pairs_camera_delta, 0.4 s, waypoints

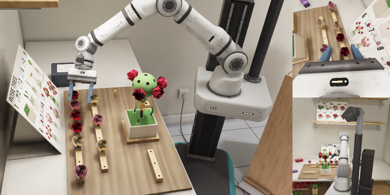R -264 10 1227, -8 98 -17, -99 -10 -11, 62. Base. Camera 870, 8 -82 -57

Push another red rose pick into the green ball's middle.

position x=-22 y=+51 z=+34 rotation rx=-7.7 ry=+3.3 rz=+0.1
